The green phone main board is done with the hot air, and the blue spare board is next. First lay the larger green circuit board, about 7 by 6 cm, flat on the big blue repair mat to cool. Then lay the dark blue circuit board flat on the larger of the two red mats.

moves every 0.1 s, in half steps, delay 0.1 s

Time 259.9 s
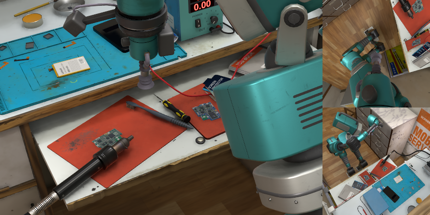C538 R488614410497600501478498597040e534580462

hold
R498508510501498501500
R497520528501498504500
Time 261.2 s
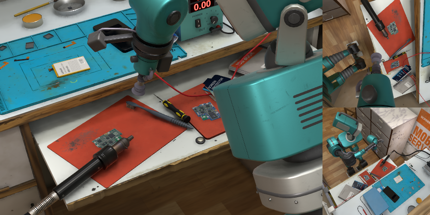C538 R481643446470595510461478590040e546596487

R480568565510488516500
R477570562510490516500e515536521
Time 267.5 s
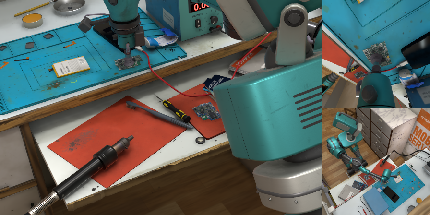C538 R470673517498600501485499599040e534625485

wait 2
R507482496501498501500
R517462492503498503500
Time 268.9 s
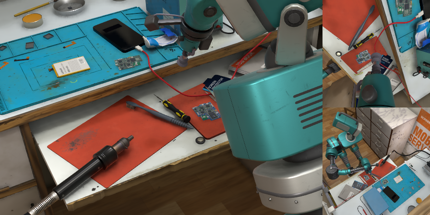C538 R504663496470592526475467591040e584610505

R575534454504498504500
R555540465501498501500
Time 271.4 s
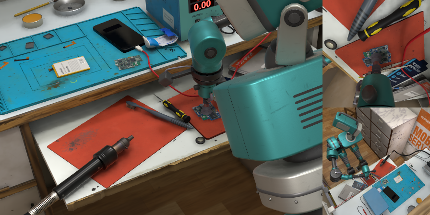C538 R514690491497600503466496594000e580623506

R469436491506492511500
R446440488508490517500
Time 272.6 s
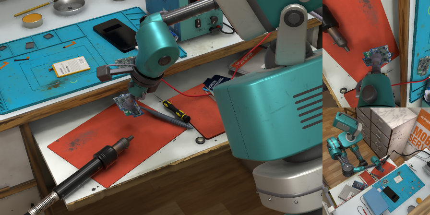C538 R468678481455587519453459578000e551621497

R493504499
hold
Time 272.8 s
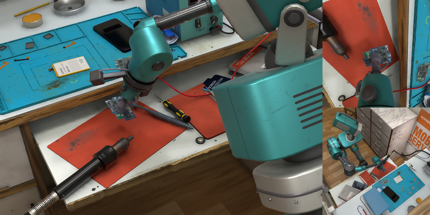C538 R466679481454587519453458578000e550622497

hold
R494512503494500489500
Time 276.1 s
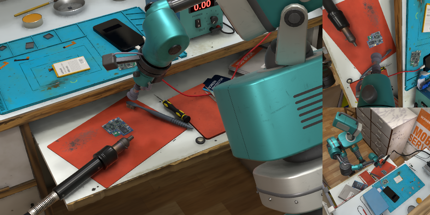C538 R475668477454586519453458578040e557612499

hold
hold
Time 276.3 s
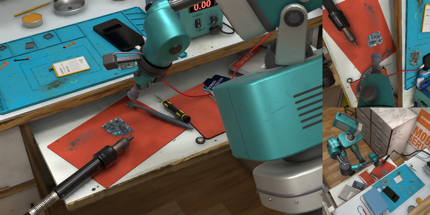C538 R475667477454587519453458578040e557612499

hold
hold
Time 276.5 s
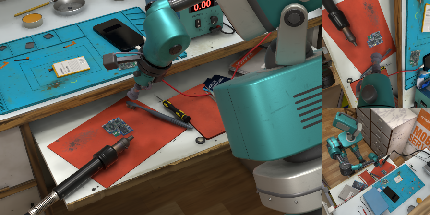C538 R475668477454587519453458578040e557612499

hold
hold
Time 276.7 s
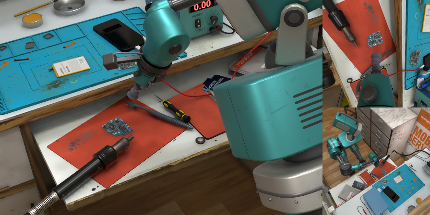C538 R475668477454587519453458578040e557612499

hold
hold
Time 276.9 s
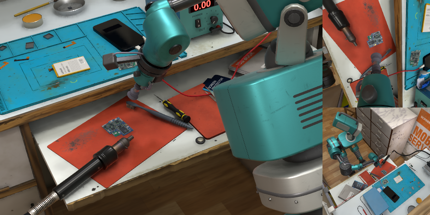C538 R475668477454587519453458578040e557612499

done
